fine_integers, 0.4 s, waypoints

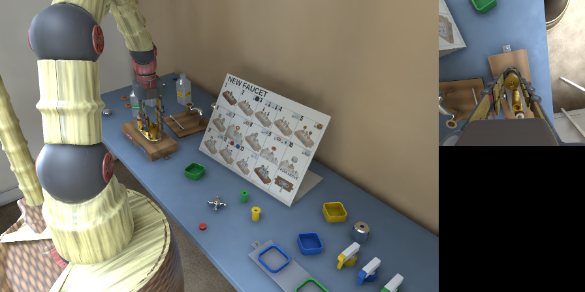R 434 448 105, 0 0 -100, -98 21 0, 38. Base. Camera -94 -550 809, 52 62 -59, 76 -65 0
43380,44789,10542,-19746,24423,-13,3838,0,0,0

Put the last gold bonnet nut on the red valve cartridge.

45428,44024,15118,-21305,23091,-20,3836,3,-6,-1
